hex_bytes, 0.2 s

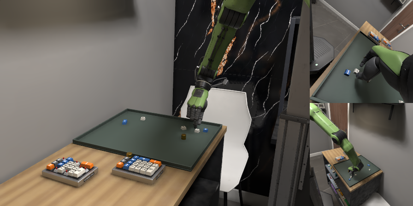R 175 458 1162, -4 100 0, -47 -2 -88, 13, tips 15 27 125, 15 66 126, 6 44 74, -10 41 66. Base. Camera 500, 0 31 95, 100 -1 0

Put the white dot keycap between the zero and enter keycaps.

7F880482D81C7EC800DDA800800800800800800800800800800800800800800800
